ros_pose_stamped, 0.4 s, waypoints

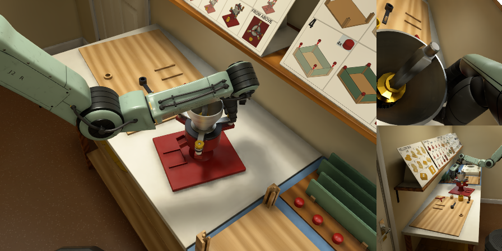R 595 -385 169, 6 -12 -99, 90 43 0, 15, tips 15 38 148, 32 71 149, 8 73 149, -13 52 67. Base. Camera -153 -598 885, 63 31 -71, 46 -88 3
pose: {position: {x: 0.5950, y: -0.3851, z: 0.1693}, orientation: {x: 0.530, y: 0.845, z: -0.034, w: 0.058}}
gripper: {position: 0.0150}
thumb: {thumb_x: 0.0148, thumb_y: 0.0379, thumb_z: 0.1476}
index: {index_x: 0.0321, index_y: 0.0710, index_z: 0.1489}
middle: {middle_x: 0.0081, middle_y: 0.0730, middle_z: 0.1489}
ring: {ring_x: -0.0135, ring_y: 0.0519, ring_z: 0.0675}
base: {forward: 0.0000, left: 0.0000, turn_left: 0.000}

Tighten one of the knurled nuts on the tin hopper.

pose: {position: {x: 0.5965, y: -0.3860, z: 0.1701}, orientation: {x: 0.531, y: 0.845, z: -0.036, w: 0.060}}
gripper: {position: 0.0172}
thumb: {thumb_x: 0.0147, thumb_y: 0.0372, thumb_z: 0.1477}
index: {index_x: 0.0320, index_y: 0.0721, index_z: 0.1490}
middle: {middle_x: 0.0078, middle_y: 0.0742, middle_z: 0.1489}
ring: {ring_x: -0.0135, ring_y: 0.0520, ring_z: 0.0675}
